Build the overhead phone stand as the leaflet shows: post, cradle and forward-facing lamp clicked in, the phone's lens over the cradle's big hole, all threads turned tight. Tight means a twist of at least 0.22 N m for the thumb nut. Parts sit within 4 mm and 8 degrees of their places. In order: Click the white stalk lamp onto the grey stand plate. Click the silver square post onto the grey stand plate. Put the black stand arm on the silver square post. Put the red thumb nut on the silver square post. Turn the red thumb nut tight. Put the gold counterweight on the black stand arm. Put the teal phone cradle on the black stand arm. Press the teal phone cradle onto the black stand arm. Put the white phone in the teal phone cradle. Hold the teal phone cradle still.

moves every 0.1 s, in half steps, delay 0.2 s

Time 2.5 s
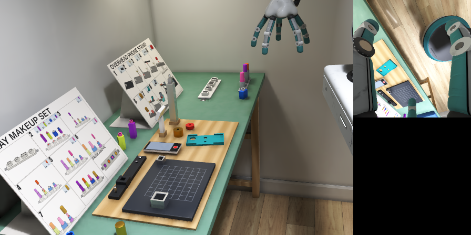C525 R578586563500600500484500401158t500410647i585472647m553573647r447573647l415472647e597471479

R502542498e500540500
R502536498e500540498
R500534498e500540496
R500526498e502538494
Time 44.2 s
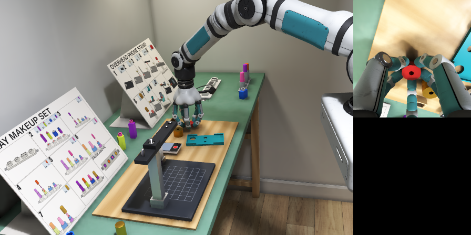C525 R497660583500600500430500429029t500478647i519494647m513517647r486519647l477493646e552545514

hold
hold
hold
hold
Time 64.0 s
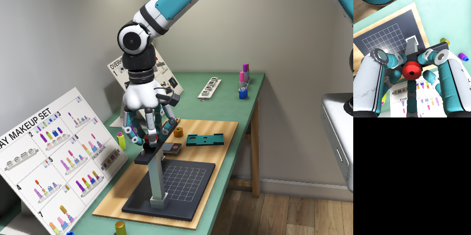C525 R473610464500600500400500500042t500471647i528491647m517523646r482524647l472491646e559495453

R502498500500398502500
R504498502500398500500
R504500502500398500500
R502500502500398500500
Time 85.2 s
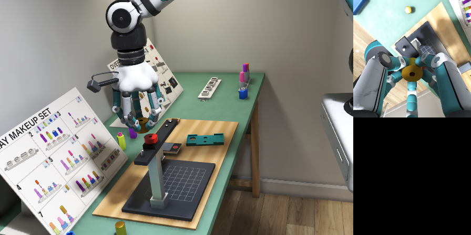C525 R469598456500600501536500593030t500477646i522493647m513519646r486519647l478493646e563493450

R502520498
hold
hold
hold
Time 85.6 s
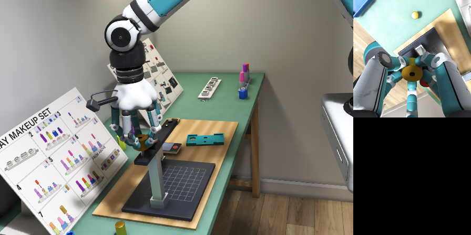C525 R468605451500600500533500594030t500477646i522493647m513519646r486519647l478493646e559495449

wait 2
R502498504
hold
R502496504
Ri484506491m493489494l510506495
hold
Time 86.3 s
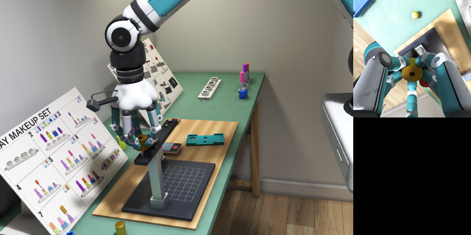C525 R468605451500600500533500594030t500477646i522493647m513519646r486519647l478493646e559495449

R502498502
R502502502500498500500
R502504502
R502508502
R502512502
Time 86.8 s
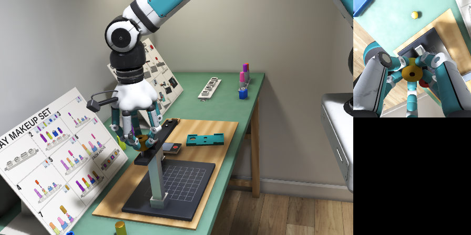C525 R468606452500600500532500595030t500478646i522493647m513519646r486519647l477494646e559495449

R504514502
R504516502
R502516502
R502514502t499509496r511485491l510504495
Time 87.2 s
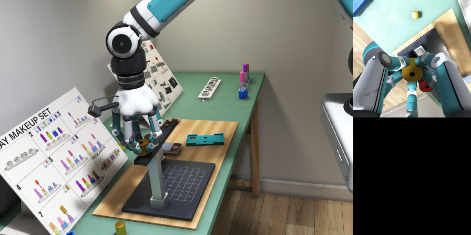C525 R468609452500600500532500595030t500478646i522493647m513519646r486519647l477494646e557496449

R502508502
hold
hold
R502500502t500505498i492503496m496494497r506492496l505502498
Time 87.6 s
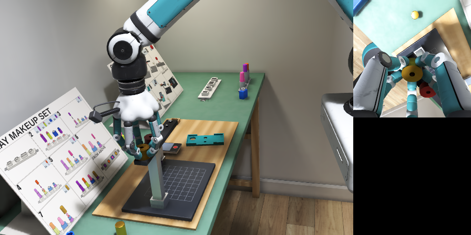C525 R468612452500600500532500595030t500477647i522493647m513519646r486519647l477493646e556497449

Rt500501500i499500500m500499500r501500500l500501500
Rt500499500i501500500m500501500r500501500l499500500
R504496502m500501500r500501500
R504482502t500499499i500500499m501501499r499500499l499500499
R508462506502500504500i501500499r499501499
R525448517504498516500t500495500i505499500m503503500r497504500l495498500
R541446529505498528500t500492500i508497500m505506500r495507500l492497500
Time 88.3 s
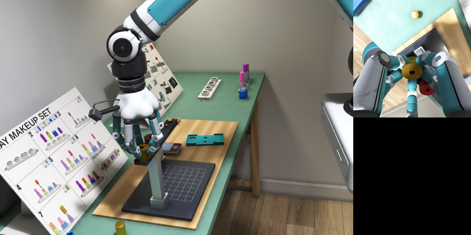C525 R468610452500600500532500595034t500475647i524492647m514521646r485520647l475493647e557496449

R555454540505498536500t500489500i510497500m507509500r494508500l490496500
R564470550507496540500t500489500i510496500m507510500r494509500l489496500
R570486570511494538500t500489500i511496500m507510501r493509500l489496501
R573498590513496532500t500489500i511496500m507510500r493510500l489496500
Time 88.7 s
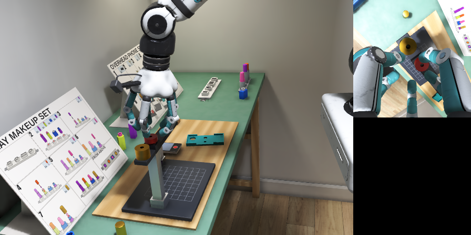C525 R477599459477597504530504595052t500466647i532490647m520527646r480527647l468490646e575487449

R567512604515496520500t500489500i511496500m507510500r493510500l489496500
R561526610514496508500t500489500i511497500m507510500r493510500l489496500
R553534610514496500500t500489500i511497500m507510500r493510500l489496500
R549540611514498494500t500489500i512496500m507509500r493510500l489497500
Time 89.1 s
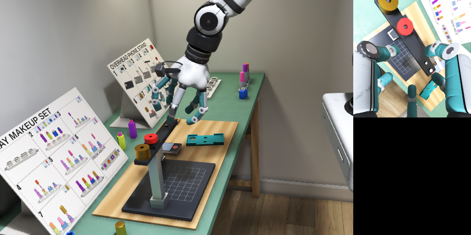C525 R490599476459590510526501596076t500454647i543486647m527538646r473537647l456486647e595483449

R545544613514498490500t500489500i512496500m507509500r493510500l488497500
R543546613512498488500t500489500i512496500m507509500r493509500l488497500
R539550613510496486500t500489500i511496500m507510500r493509500l488496500
R535554613506496484500t500489500i511496500m507510500r493509500l489496500
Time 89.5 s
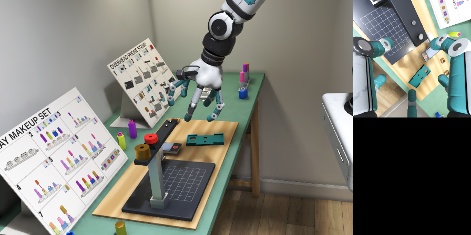C525 R502609503461590519523490597107t500438647i558481647m536550647r464550647l441481647e592483453

R531558611501498482500t500489500i511497500m507510500r493510500l489496500
R525562609499498480500t500489500i511497500m507509500r493510500l489496500
R515570608493496476500t500489500i511497500m507509500r493509500l489496500
R507576604485496474500t500490499i510497499m506508499r494508499l490497499
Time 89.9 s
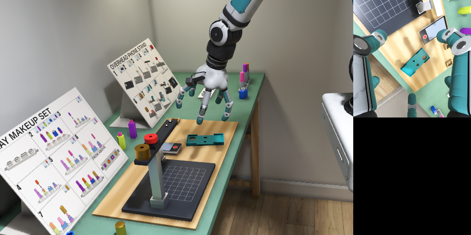C525 R509619524470593521519485597132t500426647i570477647m544561647r457560647l429477647e581487466

R499578594481496473500l495498499
R492578580479496473500t500497500m502502500
R492578562483496479500
R495576544490498486500
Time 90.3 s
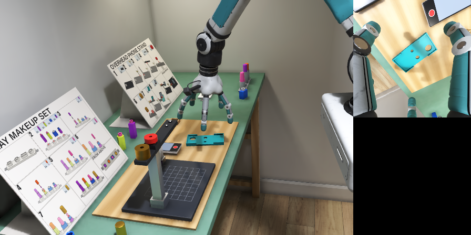C525 R511638549490599508513493599158t500413646i583473647m551571646r449570647l417473646e567501488

R499564522494500492500r500501500
R500548506
R500526500
hold
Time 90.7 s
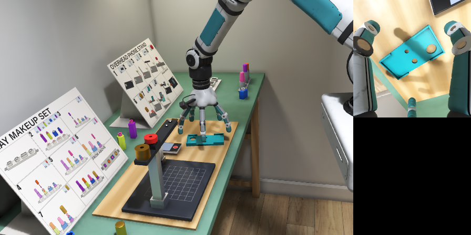C525 R510654557500600499512501599158t500412647i583473646m552571647r448571646l417473646e558519502

R502498498
hold
hold
hold
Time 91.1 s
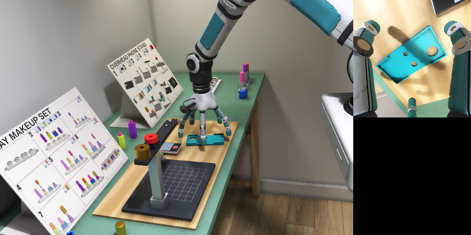C525 R510656557500600500512500599158t500412647i583473646m552571647r448571646l417473646e557521503

hold
R500498494
hold
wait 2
R502510500500498500500t500502500i498501500m499498500r501498500l503501500
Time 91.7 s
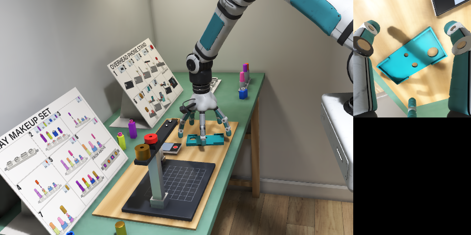C525 R510656557500600500512500599158t500412647i583473646m552571647r448571646l417473646e557521503

R502520500t500506500i494502500m496496500r503495500l506502500
R500524498t500509500i491502500m495493500r505493500l509503500
R500522498t500510500i490503500m494492500r506492500l510503500
R502516498t500509500i490503500m494492500r506491500l510504500
R502510500t500507500i490503500m494492500r506491500l510504500
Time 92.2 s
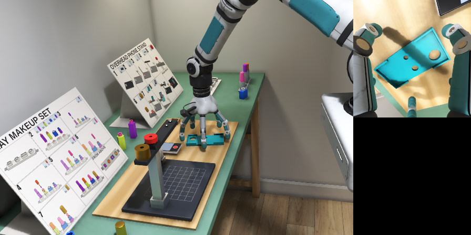C525 R510660557500600500511500599149t500418647i577475647m549567647r452567647l423475646e555523504

Rt500505500i501500500m493491500r507491500l500500501
Rt500505500m493491500r507491500
Rt500506500m493491500r507491500
Rt500507500m494491500r507491500l501500500
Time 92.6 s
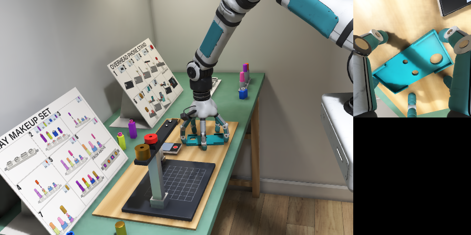C525 R510663557500600500511500599125t500428647i572477646m541557647r459556647l427477646e555525505

Rt500507500m493490500r507490500l500499500
Rt500506500m493490500r507490500
Rt500506500m493490500r507490500
Rt500505500m493490500r507490500
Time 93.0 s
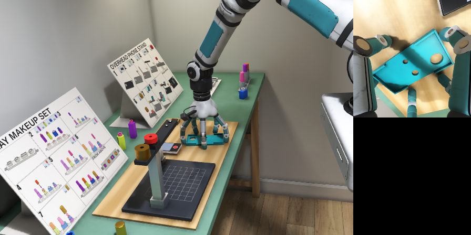C525 R510663557500600500511500599102t500436647i574476646m534547647r467545647l427476647e555525505

Rt500505500m493491500r503496500
Rt500505500m497496500r503496500l500501500
Rt500506500m497496500
Rt500508500
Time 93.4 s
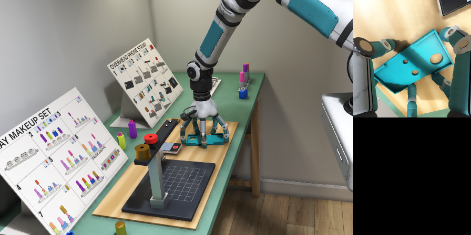C525 R510663557500600500511500599081t500443647i574476646m526536647r475535647l426476647e555525505

Rt500510500
Rt500511500
Rt500501499i495501501m498497499r502497499l504501501
Rt500502498i489503501m494492497r506492497l510503501
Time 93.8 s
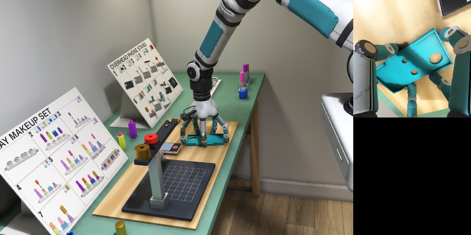C525 R510663557500600500511500599071t500452647i574476646m524533647r476533647l426476647e555525505

Rm494491497
Rt500507498i488504501m494491497r506491497l512504501
R502492498t500507499i487505501m495492498r504492498l513504501
R502486498t500508499i485505501m496492498r504491498l515505501
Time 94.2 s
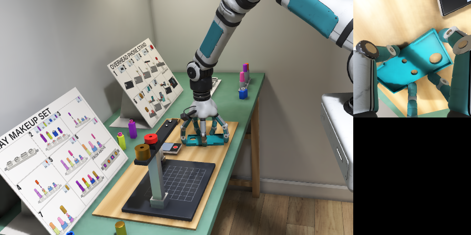C525 R510663557500600500511500599065t500454646i572477646m521531646r479530646l428477647e555525505

R500476498i484505501m496490497r504490497l516505501
R500470498t500509498i482505501m495488496r505488496l518505501
R502468498i481505501m495487496r505487496l519506501
R502474500t500510498i479506501m494486495r506486495l521506501
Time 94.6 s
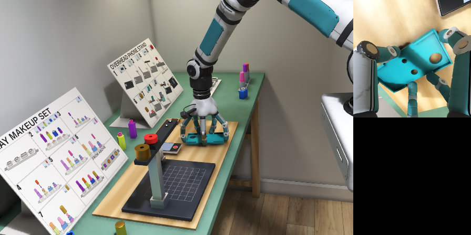C525 R510660557500600500511500599062t500455646i571478646m520530646r480530646l428477647e555523504

R502486500t500511498i478506501m494485495r506485495l522507501
Rt500512497i477507501m494485494r506485494l523507501
hold
hold
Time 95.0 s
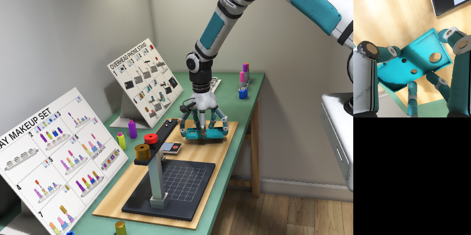C525 R510655557500600500511500599061t500455646i571477646m520529646r480529646l429477647e557520502

R496484484
R489466468500502500500
R478442451502506500500m491486494r509486494
R474426435502508500500
R468412423500508500500
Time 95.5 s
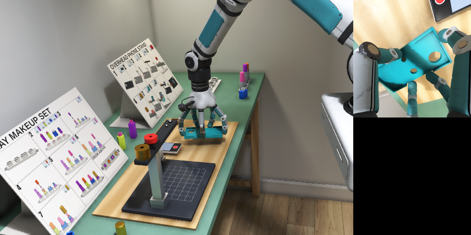C525 R509653555500600500511500599057t500459645i571477646m520528646r480528646l429477647e557517500

R465406417500508500500i476508501m495487494r505486494
R463404413500508500500m497486495r503486495
R463404413500508500500
R463406413500508500500i477508501m499486495r501485495
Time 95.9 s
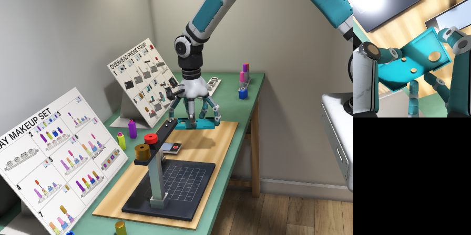C525 R502634538500600501517499598054t500459645i571477647m516528645r485528645l429477647e560505486

R463408411498508500500
R461412407498510500500m500485495r500485495
R459424405500510500500
R461460409500510500500m502484495r499484495
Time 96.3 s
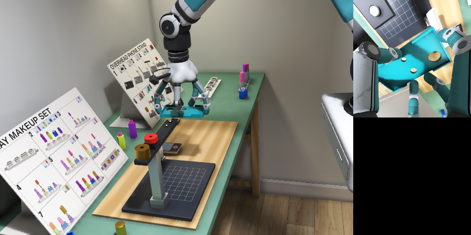C525 R493614518500600502524498597054t500459645i571477647m516528645r485528645l429476647e565495472

R466498421500508500500
R478524451
R493534480498502500500m502485495r499484495
R502522496
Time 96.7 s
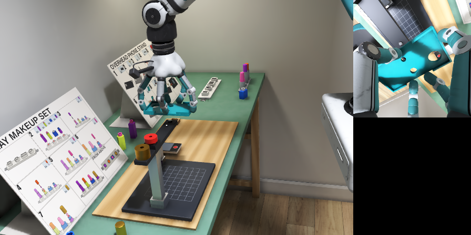C525 R485604500500600503530498595054t500459645i571476647m516527645r484527645l429476647e566492463

hold
hold
Rm501485495r499484495l523509501
hold
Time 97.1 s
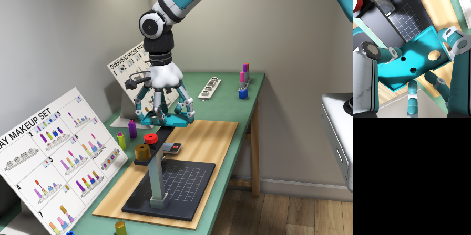C525 R483610496501600502531498595055t500458645i571476647m518527645r483527646l429476647e564494463

R502500502
R502500504
Rt500510497m501486495r498485494
hold
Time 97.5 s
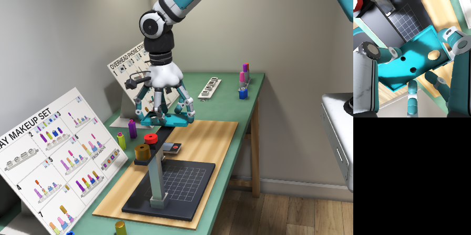C525 R483610496501600502531498595055t500458646i571476647m519526645r482526646l429476647e564494463

hold
R504500504498500502500t500509497m492489494r507488494
R506502506498502504500
R506504506498502504500
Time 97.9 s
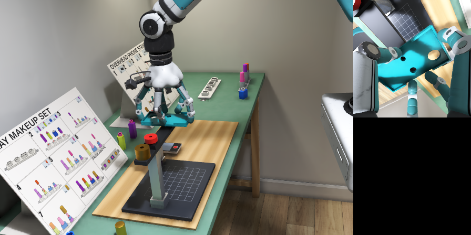C525 R483610496501600502531498595055t500458646i571476647m519526645r482526645l429476647e564494463

R504508502
R502510500t500507498i476505500m498496498r505484493l522506500
R502510500i475505500m500499500
Rr505483493
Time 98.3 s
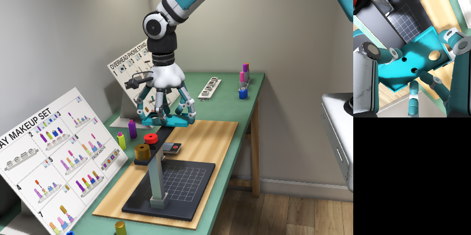C525 R484611497498600501532500595047t500460645i572479647m512517640r484529645l430478647e564494464

Ri476504501
Rt500506499
Rr504483494
Ri476503501
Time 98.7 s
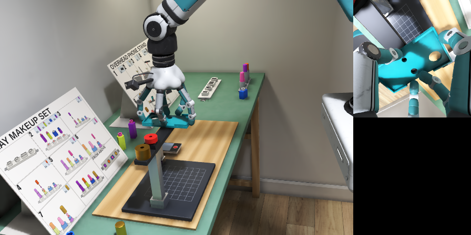C525 R484612497498600500532500595046t500460645i572479647m512516640r484529645l429478647e564494464

hold
R502504500r503482493
R502502500
R504500498
R504500496500498502500
R502500496
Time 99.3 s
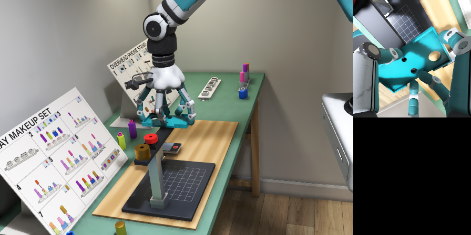C525 R484612497498600500532500595046t500460645i571479647m512516640r484528645l429477647e564494464

hold
Rt500507498r502483494l522508501
Ri481506500r505488495l520507501
hold
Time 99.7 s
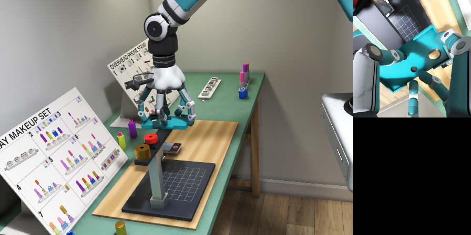C525 R484612497497600500531501595041t500465644i567478647m512516640r485526645l431477647e564493464

hold
Rr504488495
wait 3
Rt500486503i502499500m503505503r498503499l500500501
Ri497501502m504506503l503501502
Rt500486503m504506503l503501502
